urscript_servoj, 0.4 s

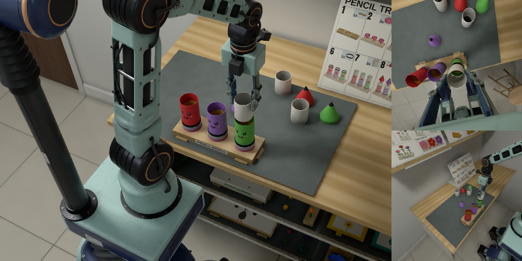R joints 14 5 2 124 0 52 -12, 382 -73 218, 0 1 -100, 1 -100 -1, 51. Torso joints 340. Base. Camera -486 -511 1189, 55 38 -74, 50 -86 -8
servoj([0.2444, 0.0891, 0.0388, 2.1564, 0.0015, 0.8998, -0.2117])
rq_move(162)
set_torso([0.340])
set_base([0.000, 0.000, 0.0000])

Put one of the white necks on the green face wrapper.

servoj([0.2452, 0.1000, 0.0380, 2.1591, 0.0009, 0.8856, -0.2132])
rq_move(167)
